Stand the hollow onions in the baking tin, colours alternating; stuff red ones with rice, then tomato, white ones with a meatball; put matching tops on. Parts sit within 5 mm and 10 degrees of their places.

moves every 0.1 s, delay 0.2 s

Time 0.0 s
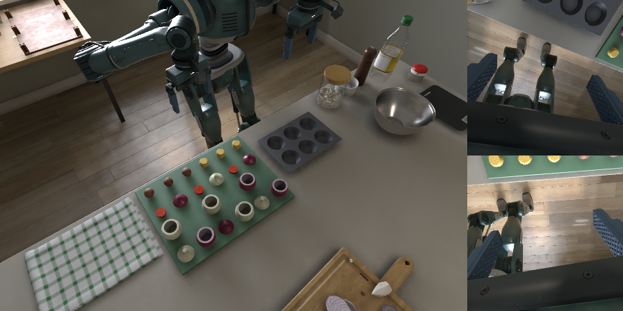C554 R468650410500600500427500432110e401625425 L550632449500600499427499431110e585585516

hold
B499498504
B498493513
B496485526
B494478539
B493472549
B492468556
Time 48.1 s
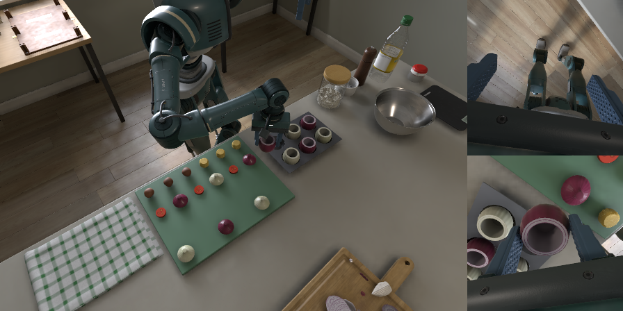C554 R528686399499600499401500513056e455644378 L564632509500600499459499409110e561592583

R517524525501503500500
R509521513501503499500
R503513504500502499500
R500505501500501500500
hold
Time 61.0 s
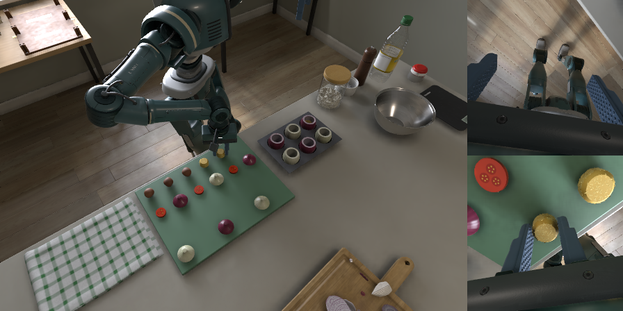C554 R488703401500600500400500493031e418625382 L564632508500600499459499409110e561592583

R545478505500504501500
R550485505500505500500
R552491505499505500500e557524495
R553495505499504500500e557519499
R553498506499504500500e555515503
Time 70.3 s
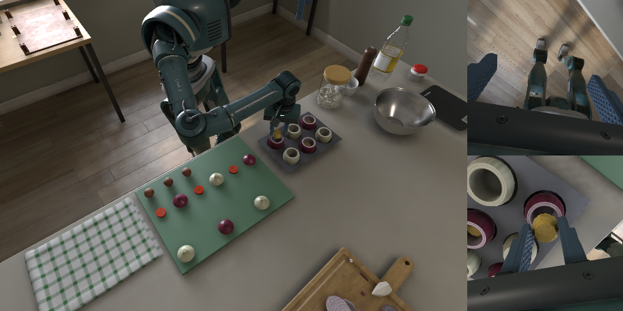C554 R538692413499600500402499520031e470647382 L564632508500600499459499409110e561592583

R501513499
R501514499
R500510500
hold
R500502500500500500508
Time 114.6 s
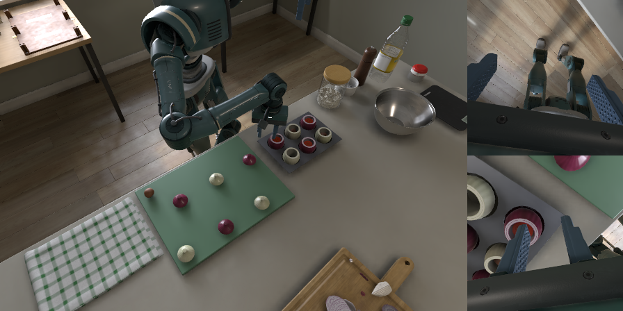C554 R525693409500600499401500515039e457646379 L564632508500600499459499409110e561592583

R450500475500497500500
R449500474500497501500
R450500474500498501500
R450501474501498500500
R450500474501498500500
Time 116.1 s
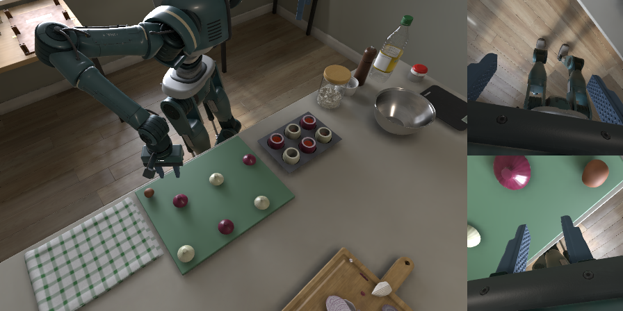C554 R445693370500600500400500499039e392598408 L564632509500600499459499409110e561592583

R479508488500497500500
R489506494
hold
hold
hold
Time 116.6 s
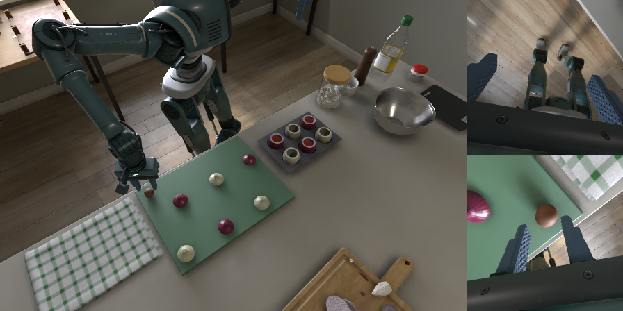C554 R429696363500600500400500494039e390599411 L564632508500600499459499409110e561592583

hold
R500505498
R499511497
R499516498e501507494
R499518499e502508493
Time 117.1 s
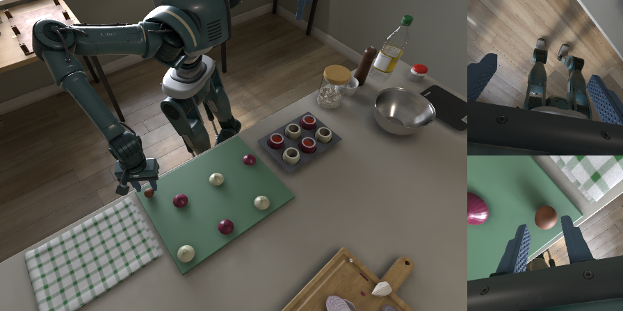C554 R429697362500600500400500494039e390599411 L564632509500600499459499409110e561592583

R500517500e503509492
R500513500
R500507500
hold
hold
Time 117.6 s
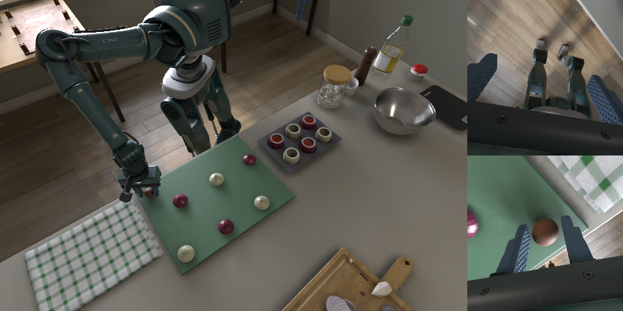C554 R429705362500600500400500494039e391603407 L564632508500600499459499409110e561592583

R500500500500500500494
hold
hold
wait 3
R500500500500500500497
hold
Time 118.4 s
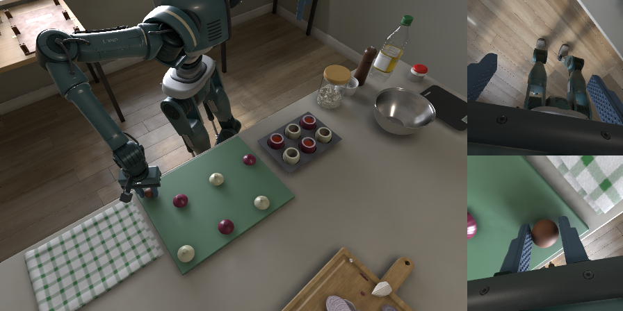C554 R429706362500600500400500494033e391603407 L564632509500600499459499409110e561592583

hold
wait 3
R503486501
R509473503
R524468508500501500500
R540471513500502500500
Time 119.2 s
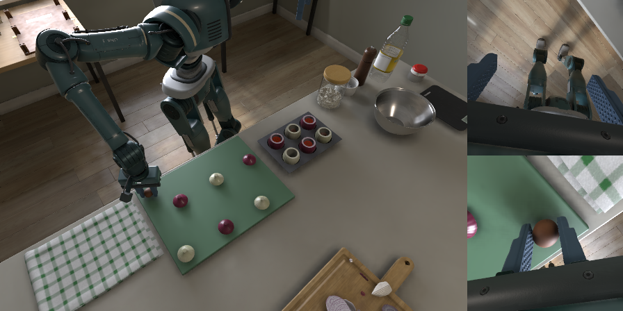C554 R429704362500600500400500494030e391602407 L564632508500600499459499409110e561592583

R550480516500503501500
R552487517500503501500
R553493517500503500500e517514476
R555496517500503500500e520522472
R555498517500503500500
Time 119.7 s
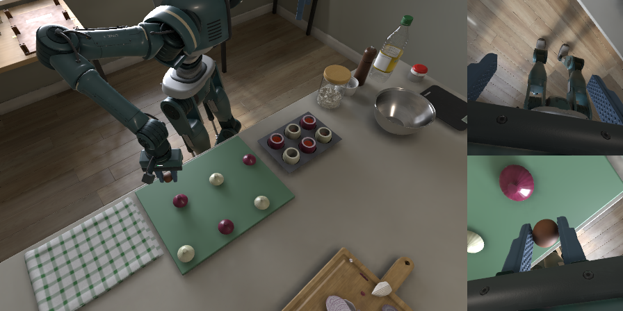C554 R450691368499600500400499498030e395600404 L564632509500600499459499409110e561592583

R555499518500503500500
R554500517500504500500
R555500517
R555500517500503500500
R555500517499503500500
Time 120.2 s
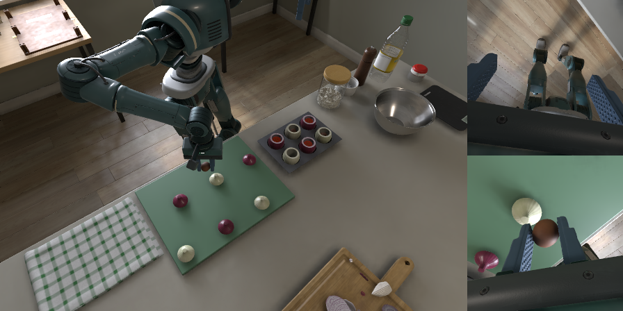C554 R479690376499600500400499504030e408614388 L564632509500600499459499409110e561592583

R555500517499503500500
R555499517500503499500
R556500517500503499500
R556500517500503500500e561528501
R556501518499503500500e560520505
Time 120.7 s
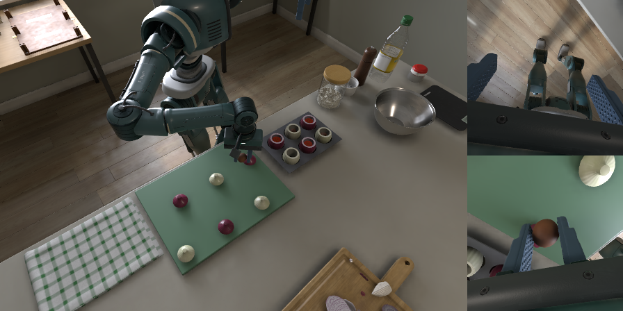C554 R508690384499600500400499510030e434636378 L564632508501600499459499409110e561592583

R555502517499503499500
R553504517500503499500
R547505515500503499500
R536507511500503500500
R524509507500503500500
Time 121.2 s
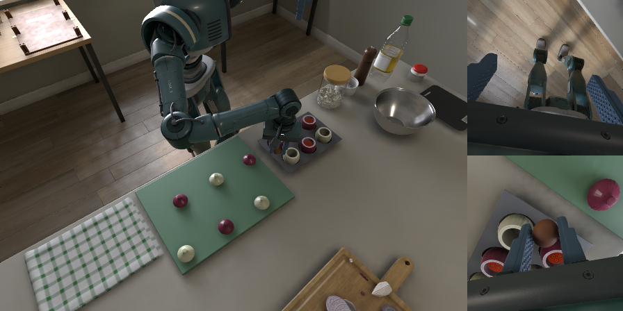C554 R537692393499600500401499516030e464647380 L564632509501600499459499409110e561592583

R512506503
hold
R500500500
hold
R500501500
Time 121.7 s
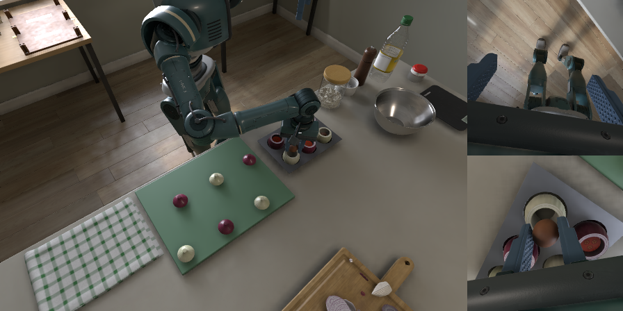C554 R549695396499600500402499520030e476650384 L564632508500600499459499409110e561592583

R500505500
R500509500
R500509501
R500507501
hold
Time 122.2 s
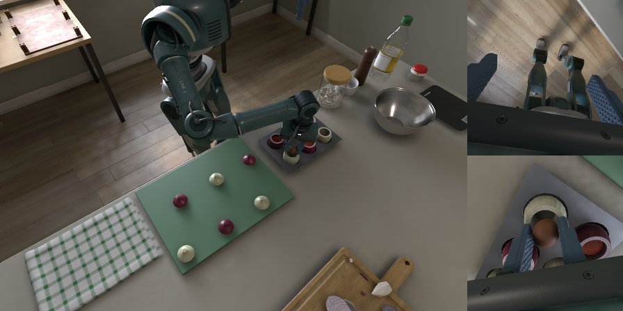C554 R549697396499600500402499520030e475650385 L564632508500600499459499409110e561592583

R500501500500500500509
hold
hold
hold
hold
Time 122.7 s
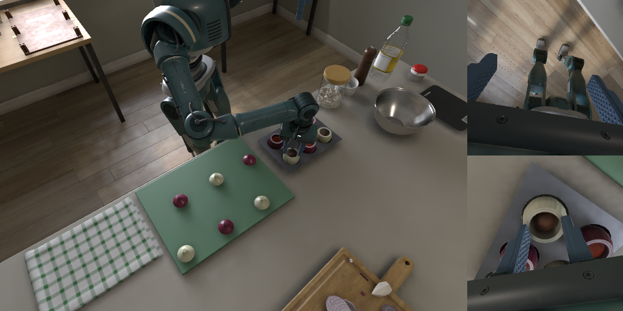C554 R549698396499600500402499520039e475651385 L564632509500600499459499409110e561592583

hold
R496492493
R490484484
R481484470500497499500
R474490460500494500487
R471495454500493500500
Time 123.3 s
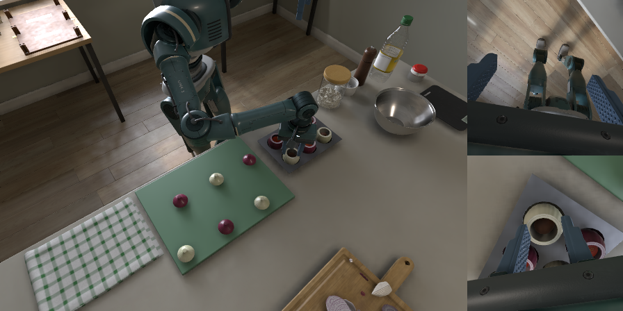C554 R546694392500600500402500519039e473649383 L564632509500600499459499409110e561592583

R471498453500493500500
R471500453500493500500
R472501454500493500500
R473503457500493500500
R476505461500493500500
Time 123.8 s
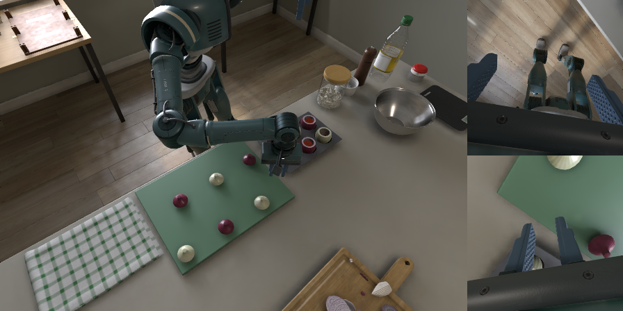C554 R530692368500600500400500506026e457644378 L564632509500600499459499409110e561592583

R482508471500493500500
R489510481500493500500
R495507491
R498503497
hold
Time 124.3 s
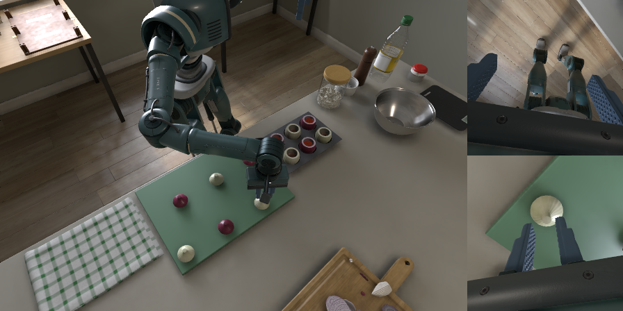C554 R520696353500600500400500494026e449642377 L564632508500600499459499409110e561592583

hold
R500505501
R500510502
R500513502
R501513501
R500509500
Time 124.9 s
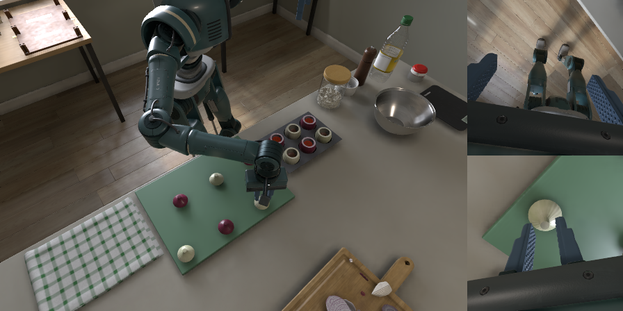C554 R519698353500600500400500494026e449642377 L564632509500600499459499409110e561592583

hold
hold
R500500500500500499484
hold
hold
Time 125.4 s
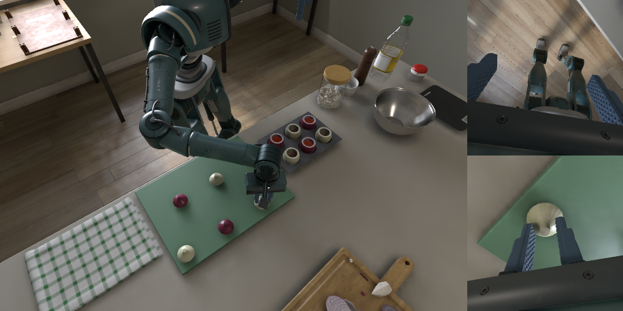C554 R519702353499600500400499494026e449643378 L564632509500600499459499409110e561592583

hold
hold
hold
hold
R500500500500500500497
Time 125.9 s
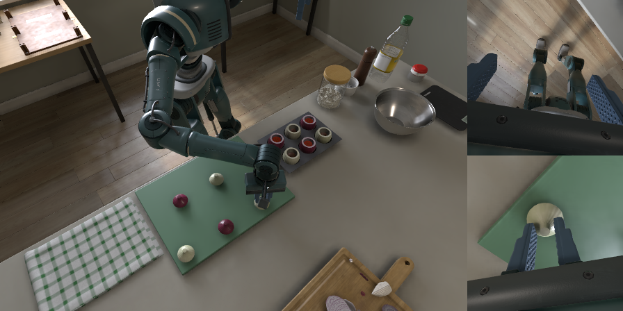C554 R519702353500600500400500494018e448643378 L564632509500600499459499409110e561592583

hold
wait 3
R502487502
R504475505
R513468515500501500500
R522470526500503501500
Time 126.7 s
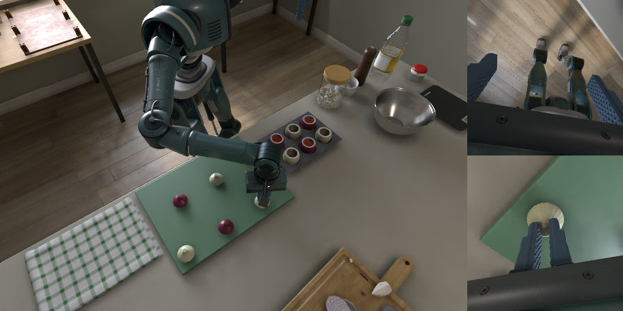C554 R520698353500600500400500494011e448643378 L564632508500600499459499409110e561592583

R530476534500504501500
R532484537500504501500
R534490539500504500500
R535494539500504500500
R535497540500504500500
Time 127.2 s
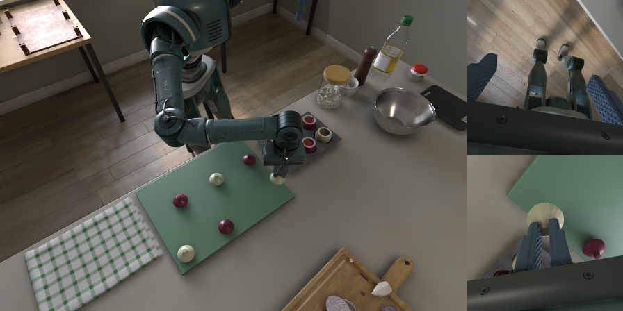C554 R534686368500600500400500499011e459642378 L564632509500600499459499409110e561592583

R536499541500504500500
R535500540500504500500
R535500540500503500500
R535500539500503499500
R535500540500504499500
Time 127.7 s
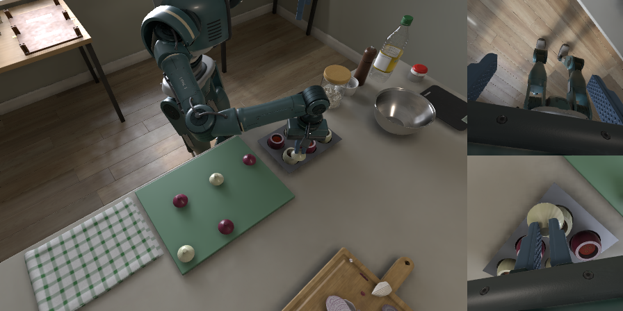C554 R553685389499600500400499507011e478644384 L564632509500600499459499409110e561592583

R535501540500504500500
R535500539500504500500
R533501537500504500500
R530502533500504499500
R523504526500504499500
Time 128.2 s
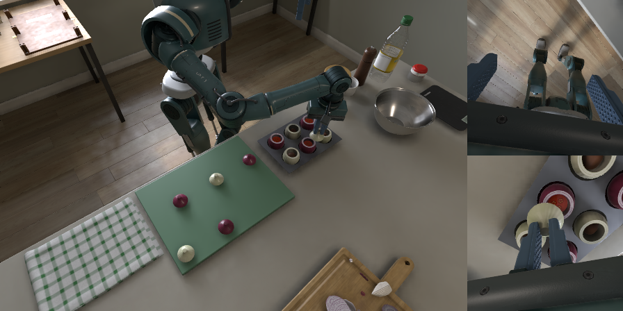C554 R572685409499600500401499514011e498644396 L564632509500600499459499409110e561592583

R516504518500504499500
R508503509
hold
R500500499500500500500
R500500499
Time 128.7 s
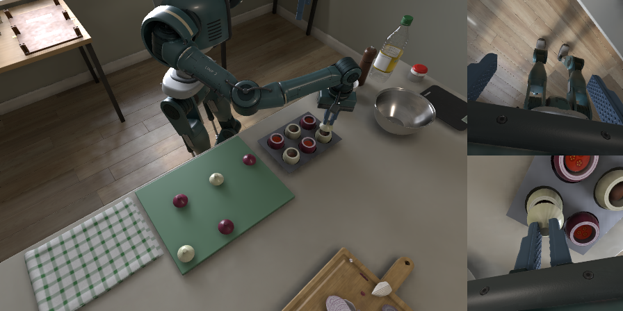C554 R581687419500600500402500519011e508643406 L564632509500600499459499409110e561592583

hold
R500502500
R500509500
R500517499
R500518500
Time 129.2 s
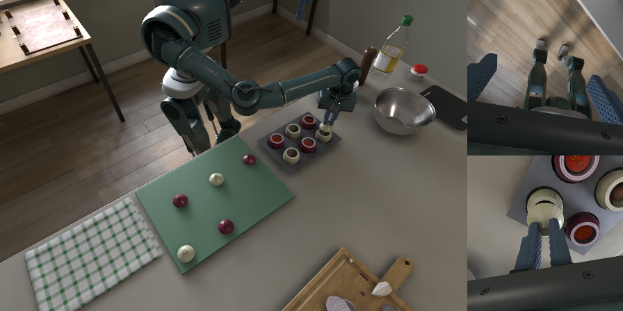C554 R581688419500600500402500519011e508643406 L564632509500600499459499409110e561592583

R500514500
R500508500
R500502500500500500510
hold
hold
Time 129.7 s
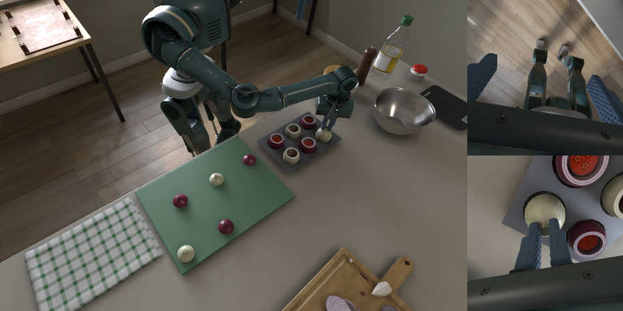C554 R581694419500600500402500519013e507646407 L564632509500600499459499409110e561592583

hold
R500500500
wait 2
R498487499
R493476497e497496494
R475478491500498500500e482502479
R456491484500496501505e466506465
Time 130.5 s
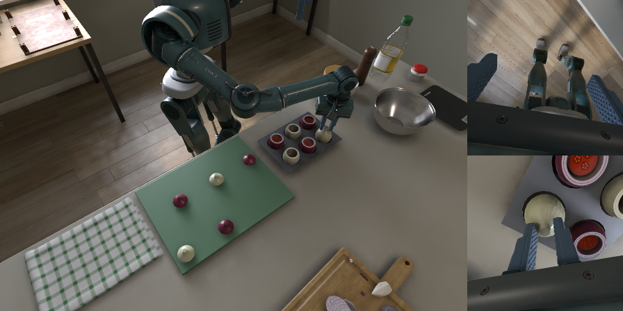C554 R581693419500600500402500519021e507645406 L564632508500600499459499409110e561592583

R447497479500495501500e455498457
R445499478500495501500e451494459
R444500479500495501500e449497465
R444502480500495501500e448499471
R445502480501495501500
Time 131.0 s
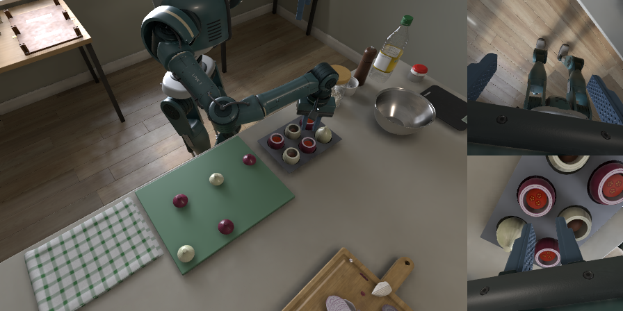C554 R561686411500600499401501513026e490645390 L564632508500600499459499409110e561592583

R445502479501495501500
R445503479501494501500
R446506480500494501500
R450512482500495501500
R456516484500495501500
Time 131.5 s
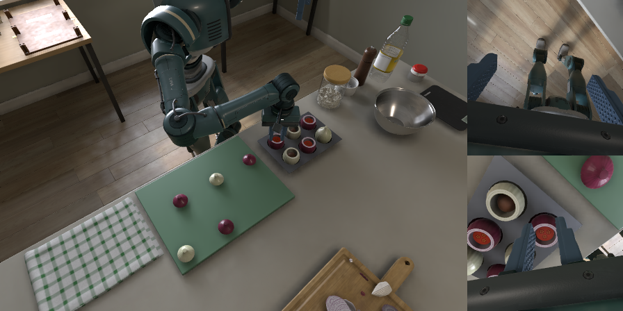C554 R532687401500600500400500504026e461643379 L564632508500600499459499409110e561592583

R470519489501495500500
R485519494501496500500
R495512497500497501500
R499504499
R500500500500500500500
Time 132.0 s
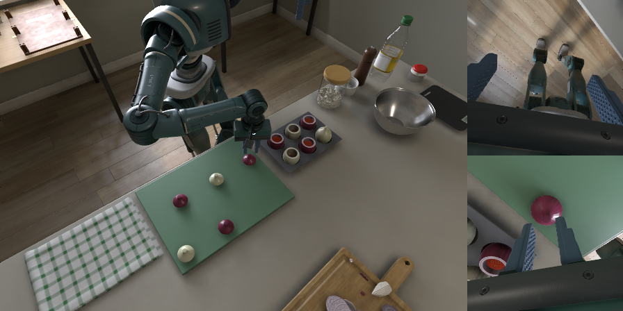C554 R513695395500600500400500495026e439638377 L564632509500600499459499409110e561592583

hold
hold
R501507500
R501514501
R501515501
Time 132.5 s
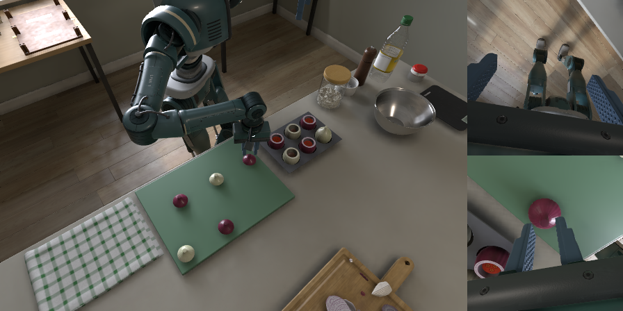C554 R512696395500600500400500493026e439638377 L564632509500600499459499409110e561592583

R500511501
R500506500
hold
hold
R500500500500500500483
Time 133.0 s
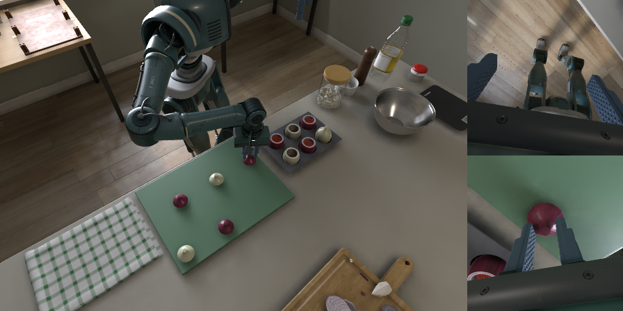C554 R512701395500600500400500493026e440640378 L564632508500600499459499409110e561592583

hold
hold
hold
hold
hold
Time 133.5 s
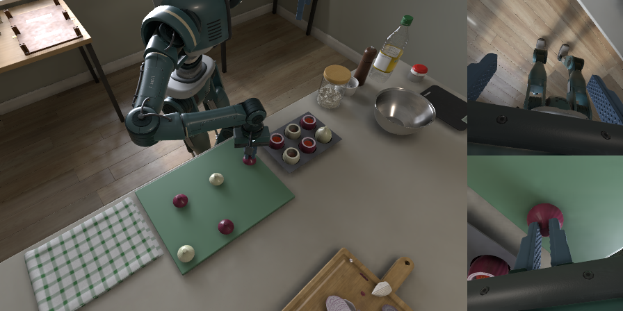C554 R513702395500600500400500493011e440640378 L564632508500600499459499409110e561592583

R502486501
R505473504
R516466512500502500500
R527468520500504500500
R537475527500505500500
R542483530499505500500
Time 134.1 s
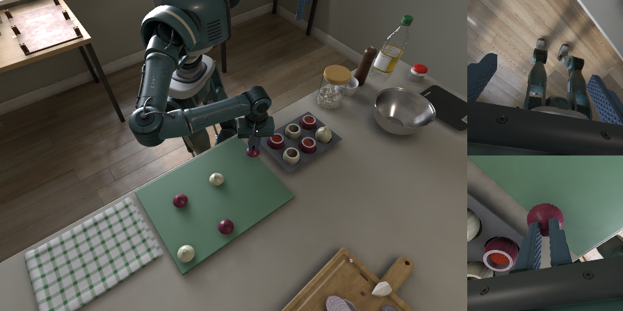C554 R517691398500600500400500495011e443640377 L564632509501600499459499409110e561592583

R544491532499505500500
R545496533500505500500
R544499533500505500500e552498518
R544500532500505500500e548491519
R545500532500505499500
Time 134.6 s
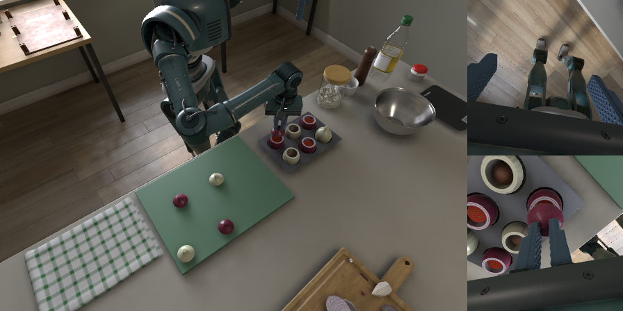C554 R540685414499600500400499505011e471645382 L564632508501600499459499409110e561592583

R545500532500505499500
R542501530500505499500
R538502528500505499500
R529504522500505499500
R520505515500505500500
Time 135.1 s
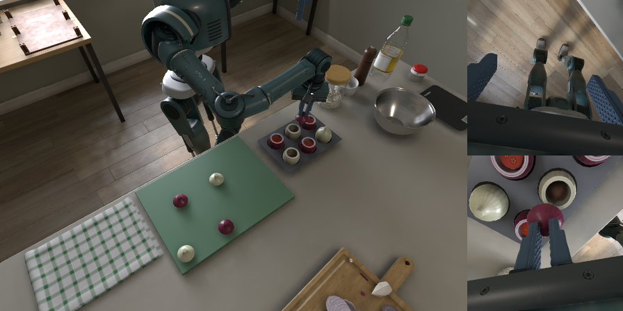C554 R563685430499600500401499514011e496643394 L564632509500600499459499409110e561592583

R510504507
hold
R501500499500500499500
R500500500
R500502500
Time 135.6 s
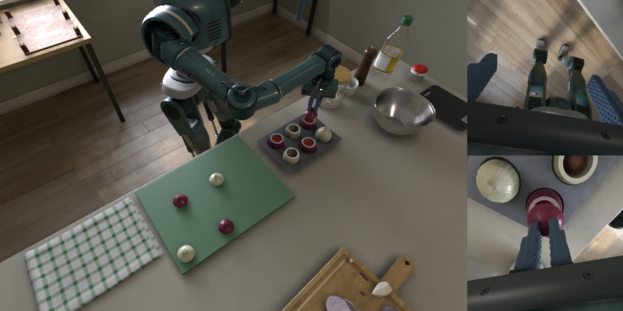C554 R571686435499600500402499520011e505642402 L564632508500600499459499409110e561592583

R500509500
R501517499
R501518499
R500514500
R500507500
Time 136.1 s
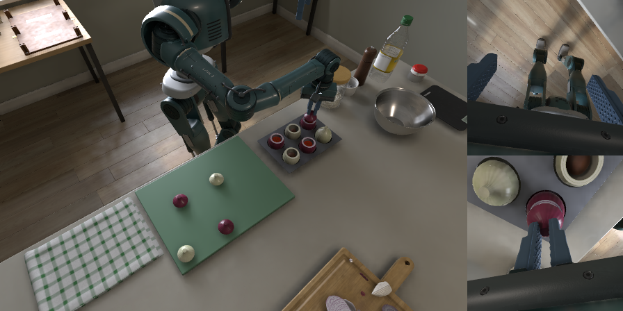C554 R571691435500600500402500520011e504644402 L564632509500600499459499409110e561592583

R500503500500500500510
hold
hold
hold
hold
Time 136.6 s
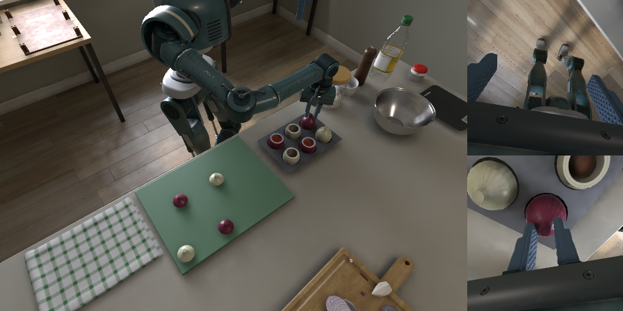C554 R571694435500600500402500519021e504646402 L564632509500600499459499409110e561592583

hold
R499487499
R496476495
R485479480500499500500
R473490464500498500505
R467497455501497500500
R466498455501497500500
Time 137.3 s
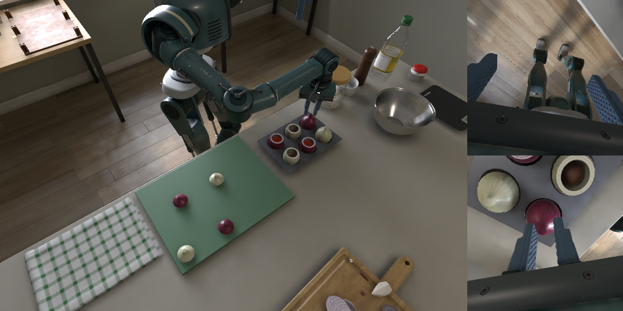C554 R567687429500600499402500519021e502643399 L564632509500600499459499409110e561592583

R467499456500497500500
R467500456500497501500
R467501455500497501500
R467500455500497500500
R467500456500497500500
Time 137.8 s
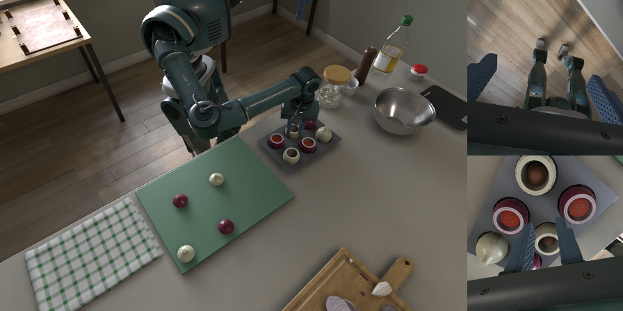C554 R548686406500600500401500513026e480642384 L564632509500600499459499409110e561592583

R467500456500497500500
R467500456500497500500
R467501455500497501500
R467501456500497501500
R468500456500497500500
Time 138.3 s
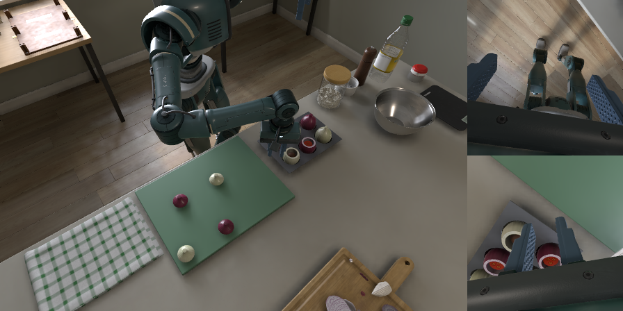C554 R530686383500600500400500508026e457638377 L564632509500600499459499409110e561592583

R467500455500497500500
R467500455500497500500
R468502456500497500500
R468503456500497500500
R468504456
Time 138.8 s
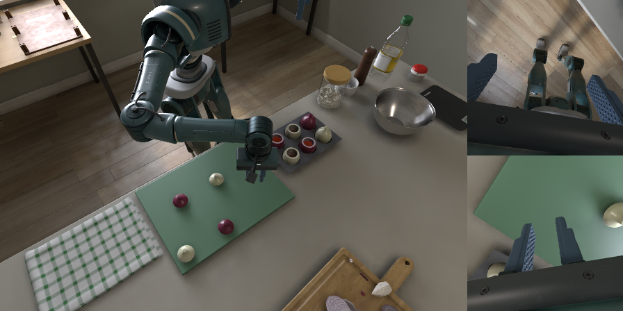C554 R512686360500600500400500502026e440634377 L564632508500600499459499409110e561592583

R468507456500498499500
R471512459500497499500
R474515464499497500500
R483518476499497500500
R490518486500497500500
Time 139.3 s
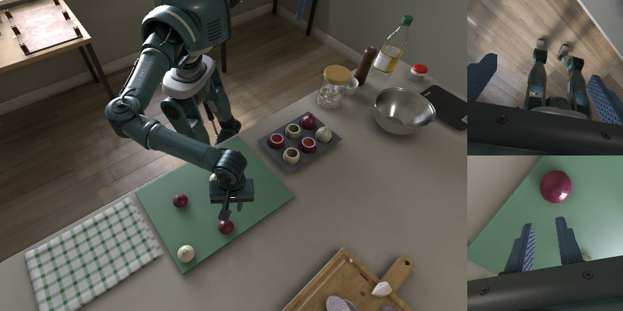C554 R495690338501600501400501497026e431631378 L564632508500600499459499409110e561592583

R497511495
R499504499
hold
hold
R500507500
